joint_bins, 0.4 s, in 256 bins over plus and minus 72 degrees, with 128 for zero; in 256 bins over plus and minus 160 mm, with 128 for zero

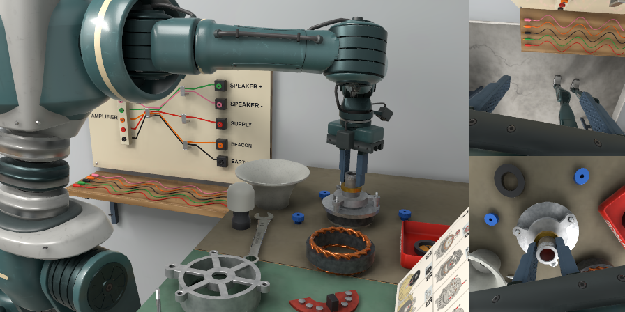R joints 85 71 -103 90 -92 73 36, 445 -440 99, 0 0 -100, -28 -96 0, 29. L joints 72 -23 59 101 103 116 110, 442 372 251, 0 0 -100, 0 -100 0, 110. Torso joints 496. Base. Camera -543 -737 481, 81 49 -31, 51 -86 -2

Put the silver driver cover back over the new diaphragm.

128 129 128 129 128 128 127 101 128 128 128 128 128 128 128 255 128 128 128 128
